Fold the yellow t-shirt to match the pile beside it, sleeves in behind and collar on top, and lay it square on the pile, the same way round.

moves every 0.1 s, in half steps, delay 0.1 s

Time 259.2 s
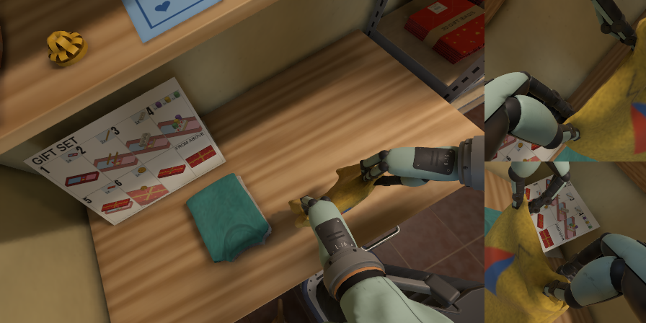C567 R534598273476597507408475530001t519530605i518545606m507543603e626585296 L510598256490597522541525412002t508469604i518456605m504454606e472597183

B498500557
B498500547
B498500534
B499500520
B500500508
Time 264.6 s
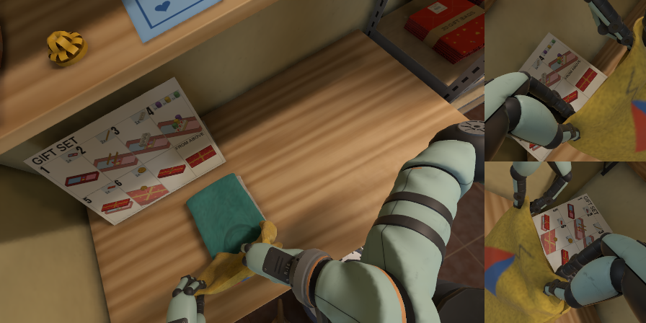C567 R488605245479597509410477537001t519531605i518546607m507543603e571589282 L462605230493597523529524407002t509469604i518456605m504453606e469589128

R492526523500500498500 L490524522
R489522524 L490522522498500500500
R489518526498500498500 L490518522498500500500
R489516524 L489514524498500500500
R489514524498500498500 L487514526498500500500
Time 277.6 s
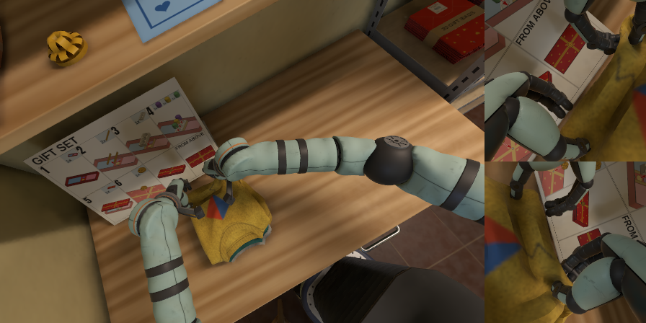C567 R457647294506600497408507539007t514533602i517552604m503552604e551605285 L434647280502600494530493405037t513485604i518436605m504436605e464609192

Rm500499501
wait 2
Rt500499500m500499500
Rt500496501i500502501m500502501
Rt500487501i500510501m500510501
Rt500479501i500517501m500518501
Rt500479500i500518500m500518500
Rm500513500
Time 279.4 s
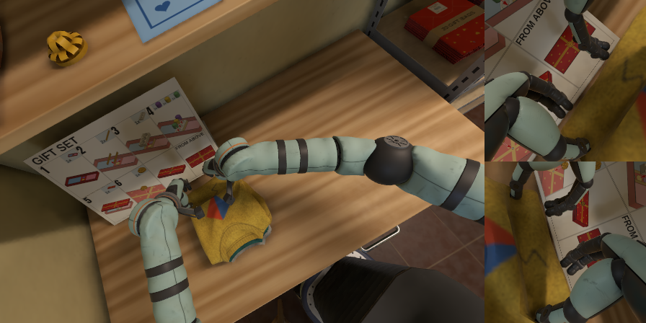C567 R457647294506600497408507539054t513506605i517573605m503572606e551605285 L434647280502600494530493405037t513485604i518436605m504436605e464609192

Rt500499500
hold
Rt500499499
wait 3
R504494499
R504486499 L502488498
R504474499 L502480498
R504468499 L502474498
R507466497t500501500 L505472497
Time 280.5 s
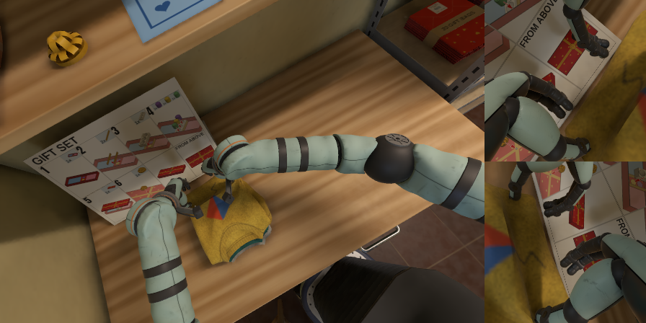C567 R458643294506600497408507539055t513505604i517573605m503572606e551603286 L433644280502600494530493405037t513485604i518436605m504436605e464608192

R507468497 L505472497
R509470498500498500500 L502470498
R511474498502494500500 L501470496
R516478499502490502500 L501472494
R527480499501486506500 L502472490502502500500
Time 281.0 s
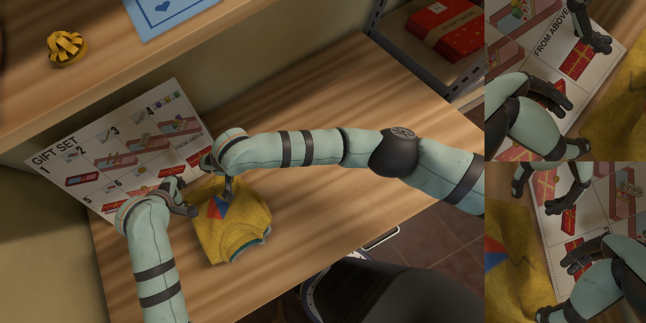C567 R460635294505600498406505533054t513506604i517573605m503572606e553602289 L433636279502600494530494405037t513485604i518436605m504436605e463605192

R536482501501484506500 L501472486506502501500
R545486500501482504500 L500474478506502503500
R551488501501480504500 L497474471506502503500
R555488502501480506500 L496474469508504501500
R557490500501482506500 L496476465508504501500
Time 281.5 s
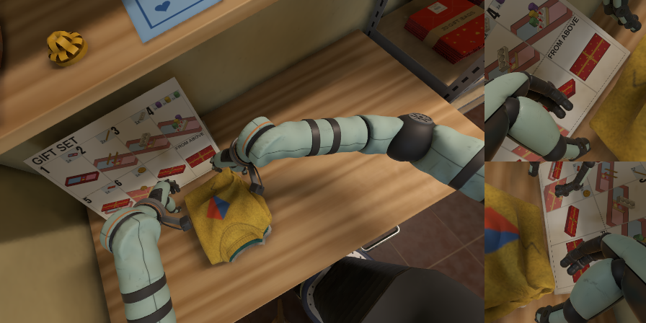C567 R473632294498600501401498516054t513506604i517573605m503572606e566607298 L432630273499600500527501404037t513485604i518436605m504436605e459606184

R553494498499482504500 L495480462506504501500
R547496499499482504500 L497482463506502501500
R543500498499482506500 L498484467506502501500
R543504496499482504500 L500488467506502501500
R542508496499482504500 L504490468
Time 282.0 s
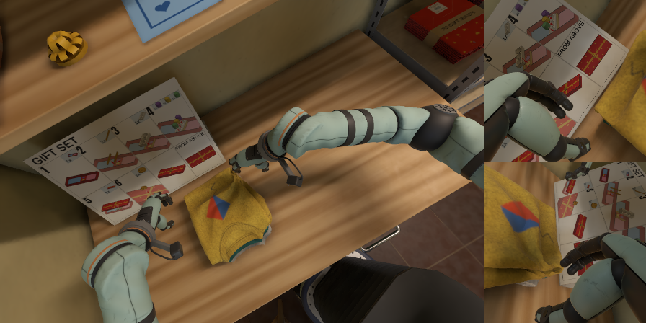C567 R485633293493600501400493499054t513506604i517573605m503572606e579612304 L431626264498600506525507403037t513485604i518436605m504436605e456608173

R539510497499482504500 L504490468504500501500
R538512495497484504500 L504492470504500501500
R536514494497484504500 L505492471504500501500
R536516494499486504500 L507492471504500501500
R534516494499486504500 L507494471504500501500
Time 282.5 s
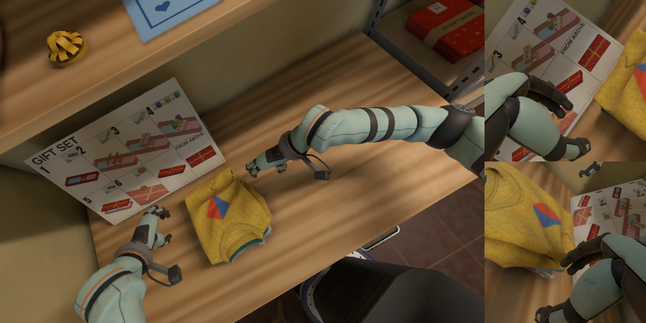C567 R494637292489599499402489485054t513506604i517573605m503572606e590617306 L432625256497599510525511404037t513485604i518436605m504436605e455610163

R529516495499488504500 L507494473504500501500
R525516495500488502500 L506494477
R523514494500490502500 L506496479502500500500
R519512495500492502500 L506496481
R513506498 L504496489
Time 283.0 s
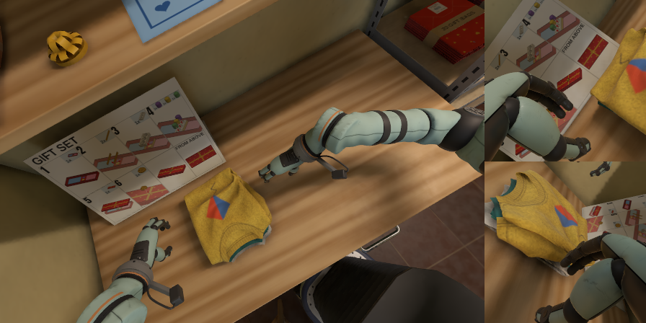C567 R500642291487599497404487476054t513506604i517573605m503572606e598621306 L433624250496599513525513404037t513485604i518436605m504436605e455611156

L503496496
hold
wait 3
R500498498
hold
R500496498500498500500
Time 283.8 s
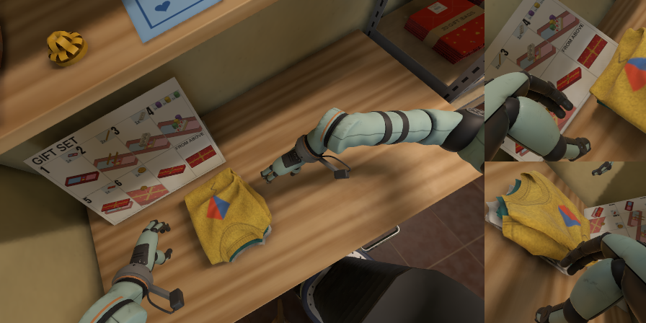C567 R500642291487599497404487475054t513506604i517573605m503572606e598621305 L433624250496599513525513404037t513485604i518436605m504436605e455610155

hold
hold
R505498497496506501500
R505500495491514502500
R505502495489518502500
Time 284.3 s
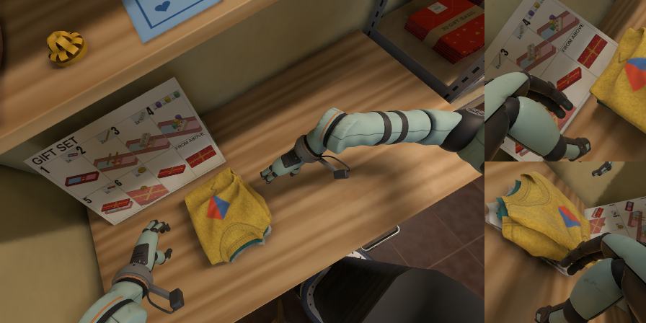C567 R500642290486599495403486478054t513506604i517573605m503572606e599622305 L433624250496599513525513404037t513485604i518436605m504436605e455610155

R505500495487518502500
R505502495486520501500
R503504493486522501500
R504504491486524501500
R503504493484526501500
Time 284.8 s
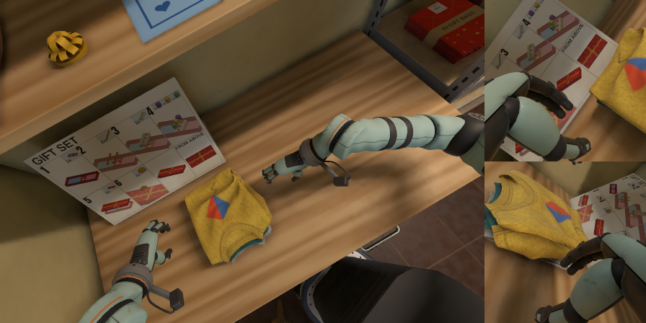C567 R501644289483597485401483500054t513506604i517573605m503572606e602625303 L433624250496599513525513404037t513485604i518436605m504436605e455610155

R503504493481526503500
R504506491481528503500
R502508490483528503500
R500508490481528503500
R500508490481530503500
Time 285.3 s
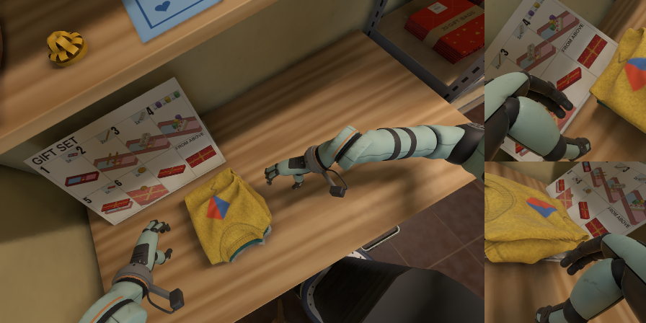C567 R501646286475593473407484532054t513506604i517573605m503572606e604631299 L433624250496599513525513404037t513485604i518436605m504436605e455610155

R500508490481530503500
R500510490481530503500
R500510490481528503500
R501504492489518502500
hold
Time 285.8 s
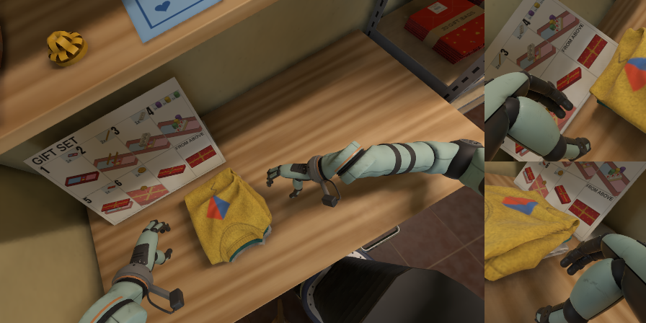C567 R500649283465587466417489555054t513506604i517573605m503572606e605639293 L433624250496599513525513404037t513485604i518436605m504436605e455610155

R502498498500500500500
hold
R500498500500502502500
R499502496495512507500
R499508492488520510500
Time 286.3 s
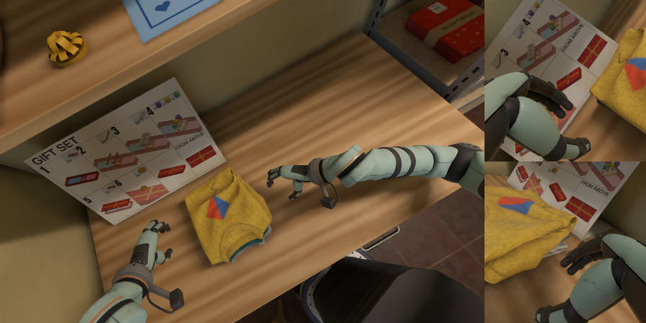C567 R500649283463586466419488558054t513506604i517573605m503572606e605640292 L433624250496599513525513404037t513485604i518436605m504436605e455610155

R498512489485526514500
R496512487487528516500
R496512487489526514500
R494514487487526514500
R502498500500500500500
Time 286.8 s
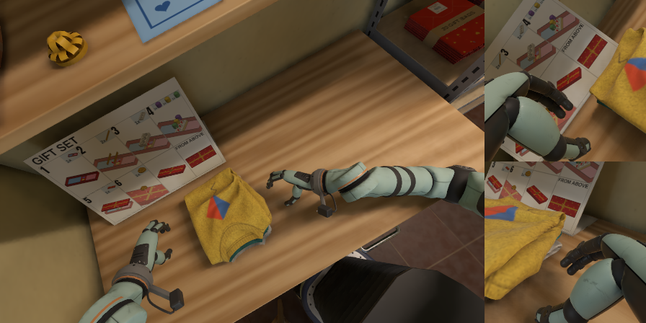C567 R498652281448579466433487573054t513506604i517573605m503573606e606648283 L433624250496599513525513404037t513485604i518436605m504436605e455610155

hold
hold
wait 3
Re500490512
Re502484521
Re502484521
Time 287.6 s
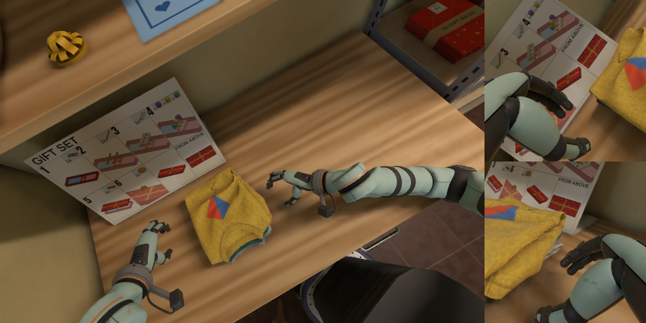C567 R498652281448579466433487573054t513506604i517573605m503573606e607646285 L433624250496599513525513404037t513485604i518436605m504436605e455610155

hold
hold
hold
hold
Re498492510
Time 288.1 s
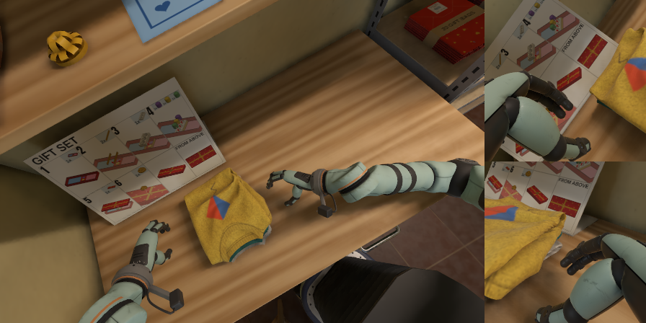C567 R498652281448579466433488573054t513506604i517573605m503573606e607645286 L433624250496599513525513404037t513485604i518436605m504436605e455610155

Re503464541
R502496498e503434570
Re500420575
Re493416568
Re487414559
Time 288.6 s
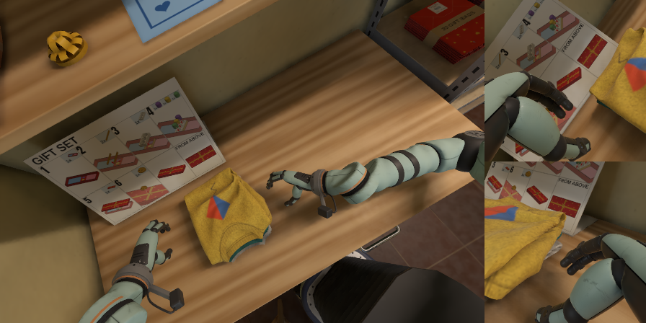C567 R498652281448578467433487573054t513506604i517573605m503573606e607629302 L433624250496599512525513404037t513485604i518436605m504436605e455611155

Re483412550
R502496500e481422539
Re486454520
R502498500
hold
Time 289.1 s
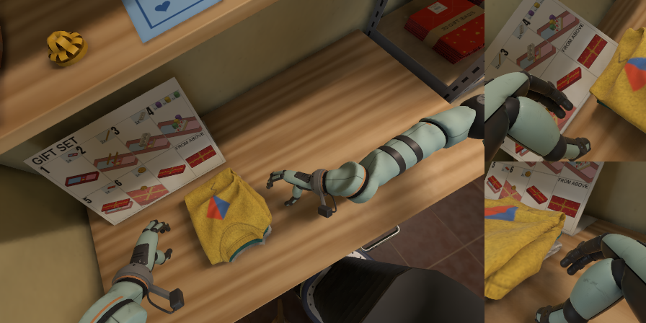C567 R498652281448578466433487573054t513506604i517573605m503573606e604614310 L433624250496599513525513404037t513485604i518436605m504436605e455610155

hold
hold
R501498496498504502500
R497502493497508504500
R496504491497512506500
R496504491495514507500
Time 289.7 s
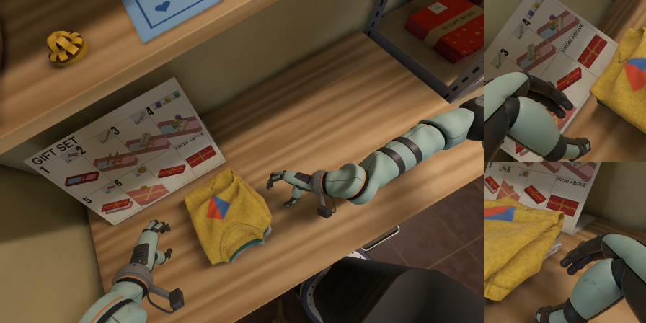C567 R497652280444577468438487577054t513506604i517573605m503573606e604618308 L433624250496599513525513404037t513485604i518436605m504436605e455610155

R496506491493514507500
R496508491493516507500
R494506489495516507500e490534480
R494506489495516507500e490532480
R494506491495516507500e490534476
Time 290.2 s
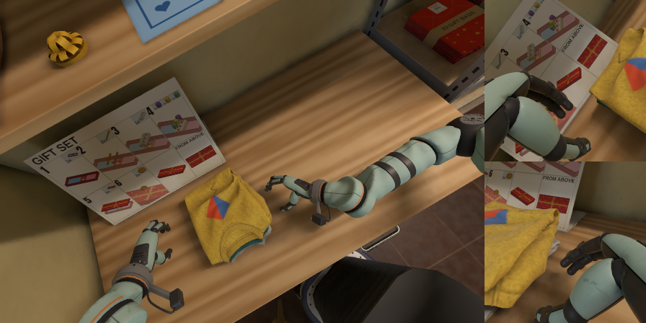C567 R495655278436571471449489585054t513506604i517573605m503573606e602627302 L433624250496599512525513404037t513485604i518436605m504436605e455611155

R494506491495516507500e492532476
R498506491495512507500
R499502494497510506500
R499500496
R500498498
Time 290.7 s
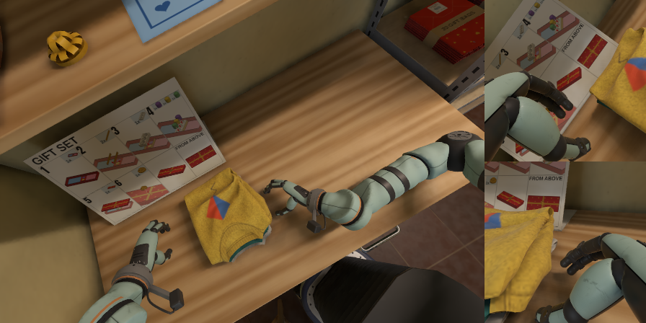C567 R493656277429567476460490591054t513506604i517573605m503573606e601634297 L433624250496599513525513404037t513485604i518436605m504436605e455610155

hold
hold
hold
R502498498 L502492498
Re501490496 L502484498e498480498
R502500500e501482492 L504478499e501466496
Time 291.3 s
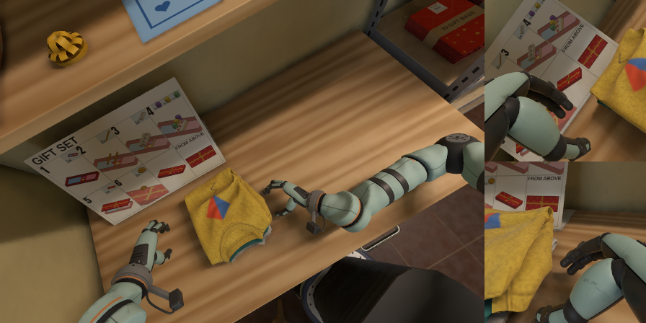C567 R493657277429567476460490591054t513506604i517573605m503573606e601633297 L433623250496599513525513404037t513485604i518436605m504436605e454609155

Re502476490 L504472499e503462496
R502500498498500500500e502476488 L503470496e504462499
Re503472484 L502466498e506458499
Re503468482 L502462500e508454501
Re503464482 L502460500e508452501
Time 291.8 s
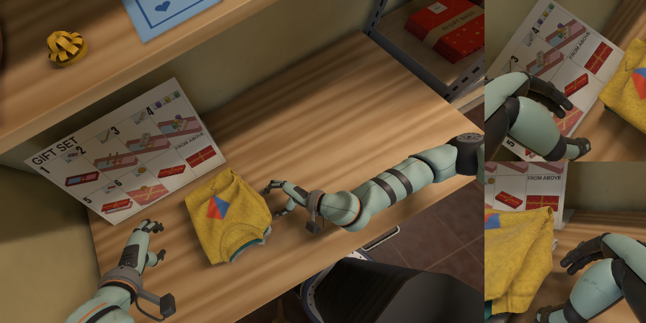C567 R493657277429566476460491591054t513506604i517573605m503573606e602626293 L433614250496599513525513404037t513485604i518436605m504436605e456596154

R504500499e501464482 L502458498e508452501
Re500466480 L502458498e508452501
Re500468480 L502458500e507452503
Re498468479 L502458500e507454503
Re498468479 L502460500e507456503
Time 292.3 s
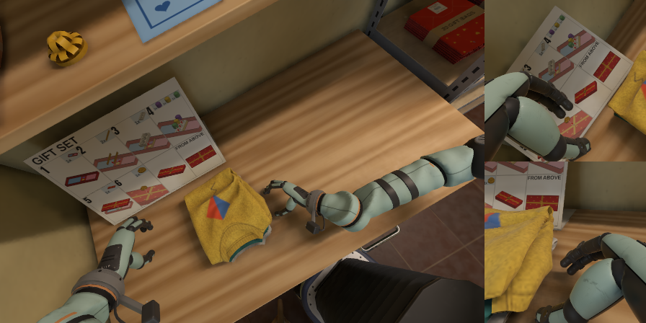C567 R493657277429566476460491591054t513506604i517573605m503573606e603617288 L433602250496599513525513404037t513485604i518436605m504436605e458582154

R502496500e496468479 L502464498e508458501
Re495472481 L504468499e507464503
Re495476485 L502472500e506470503
R502496498e496482489 L502476500e504474503
Re498486491 L502480500e504480503
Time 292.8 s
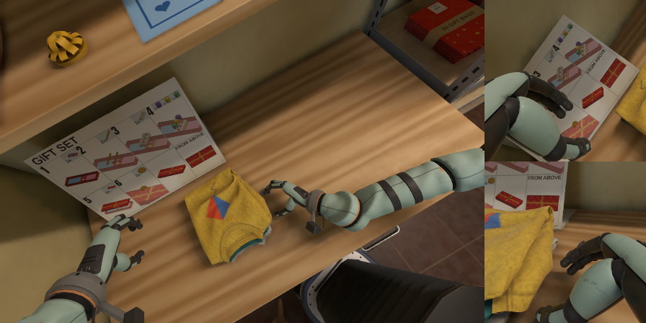C567 R493657276429566476460491591054t513506604i517573605m503573606e602610283 L433595250496599513525513404037t513485604i518436605m504436605e459572154

Le502488502
hold
L502494498
hold
hold
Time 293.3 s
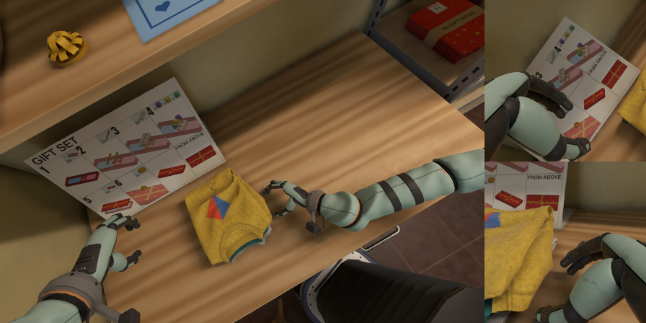C567 R493657277429566476460491591054t513506604i517573605m503573606e602609283 L433594250496599512525513404037t513485604i518436605m504436605e460571154

hold
R500494498
R497494495
R493494495e494508489
R493496495e495510485
R495496495e494506487
R493494495e491504492
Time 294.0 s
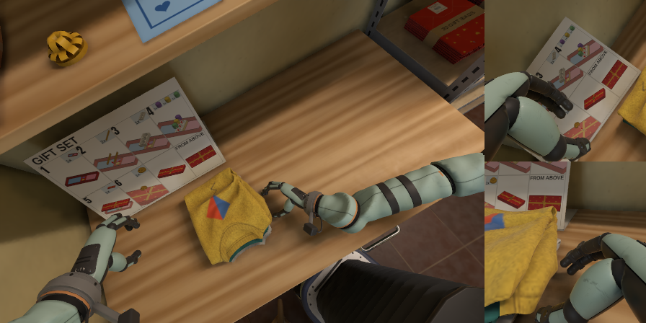C567 R491656275429566476460491591054t513506604i517573605m503573606e601610280 L433594250496599513525513404037t513485604i518436605m504436605e460571153

R493492495502500502500e489502494
R493492495
R493492495
R493494495
R493492495
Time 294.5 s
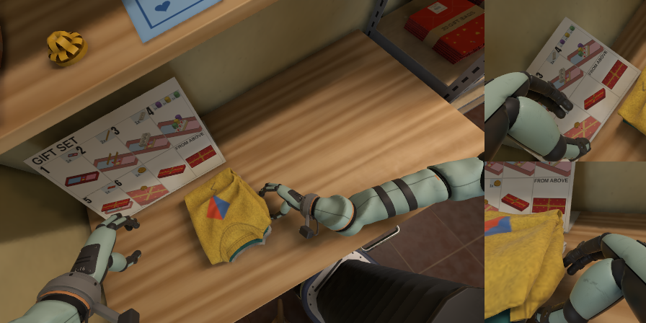C567 R489655274429566476460490591054t513506604i517573605m503573606e599611279 L433594250496599513525513404037t513485604i518436605m504436605e460571154

R493490495
R495490495
R495490495
R493490495
R495490495
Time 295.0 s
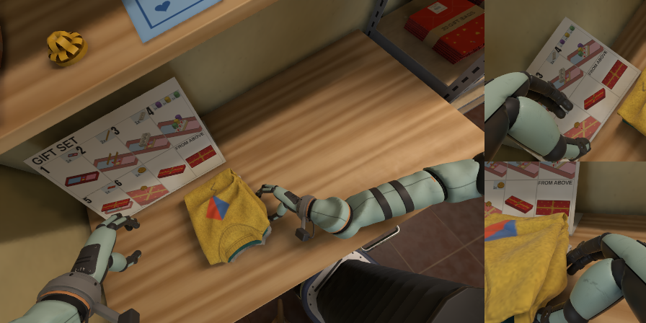C567 R487654273429566476460490591054t512506604i517573605m503573606e597610278 L433594250496599513525513404037t513485604i518436605m504436605e460571154

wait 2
Rt501500501
hold
L502498498t500503500i500497500m500496500
Rt501500500 L503510496500498500500t500509500i500491500m500491500
R500496500i500499500m500499500 L505524495498494500500
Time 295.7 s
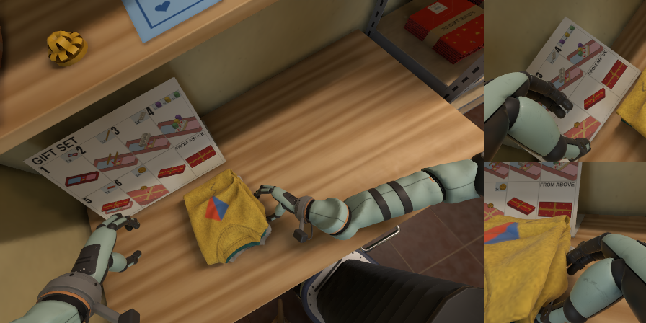C567 R486653272429566476460490591054t512506605i517573605m503573606e597610278 L433596249496599512526513404042t513488604i518433605m504433605e460571153

Rt501508499i500493500m500496499 L505534495498492500500i500494500
R502494498t501517498i500488499m500493498 L505538493498492500500
Rt501519498i500487499m500492499 L505544493498492500500
R502496500t500512498m500493499 L505548493498490500500
R502496500t500505499i500494499m500493500 L505550493498490498500
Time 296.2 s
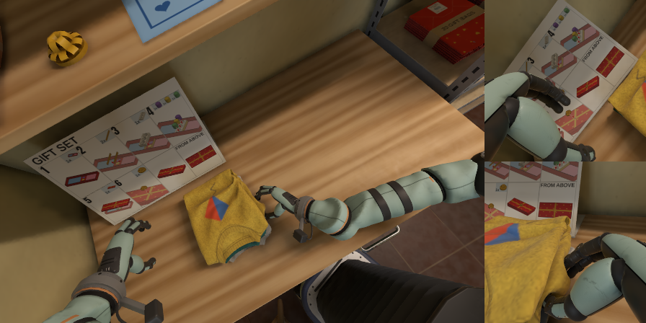C567 R486653272429566476460490591027t513523603i517560605m503564604e597610278 L433608248496599510534511407054t513494604i518427605m504428605e461577151

R502494500t499500500i500497500m500494500 L507554493496490497500
R502494500t500498501 L507556493496488499500
Rt500497501i500500501 L505558493498488500500
R502494498m500499501 L505560495498488500500
R502494498500500498500m500499501 L507560495496488499500
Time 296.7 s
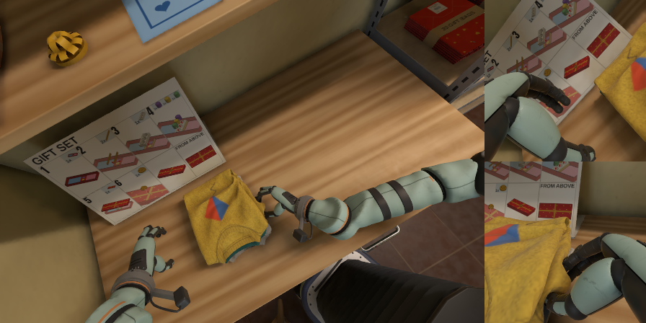C567 R486652272429566476460490591024t513521604i517558605m503559604e597610278 L434625246497600507544508411054t513494604i518427605m504428605e464584151

R502494500 L507560495496488499500
Ri500499500m500499500 L505558495498488500500
R502494498m500499500 L507558495498490500500
R502494498 L507554495498494500500
L507552497498496500500
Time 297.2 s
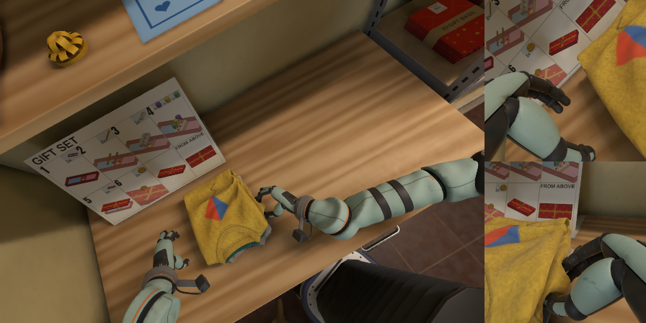C567 R486652272429567476460490591024t513521604i517557605m503557605e597610279 L435644245498600504553504415054t513494604i518427605m504428605e469592152

R502494500 L506550499
L506544499500498500500
Rt500499501 L504540499500496500500
R502496498 L504534499
L506528499498498502500
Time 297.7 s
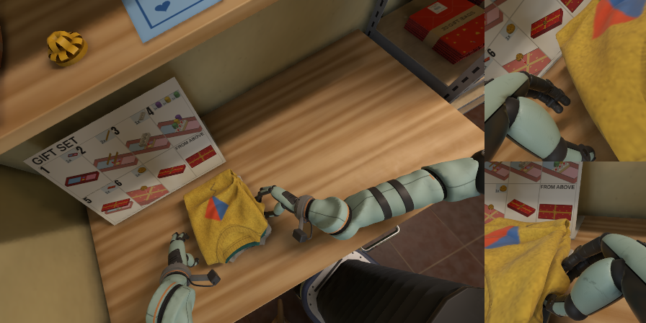C567 R486651272429567476460490591025t513520604i517557605m503557605e597610279 L436655245499600504555504416054t513494604i518427605m504428605e472598155

Rm500499500 L504514499
R502496500t500501500i500499500 L502502500500500500500
hold
Rm500499500
R500496498 L504496499t500499500i500501500
Rt500498500i501502500m500502500 L506496501
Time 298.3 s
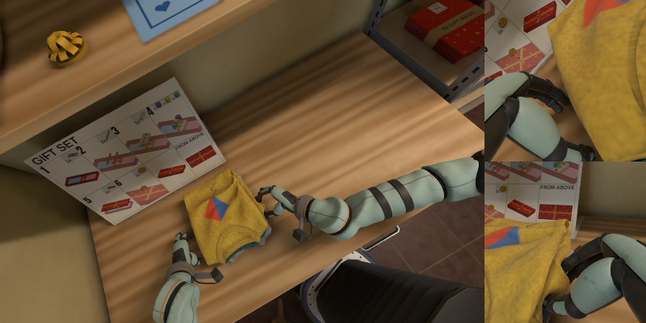C567 R486651272429567476460490591023t513520605i517556605m504556605e596610279 L436657245498600503555503417054t513494604i518427605m504428605e473598155

R498498498t500494500i501507500m500508500 L508496501
R496498497t500491500i500511500m500511500 L508496501
R499498496i500509500m500510500 L507496503
R499498496 L509496504
R498498498498502500500 L509496504
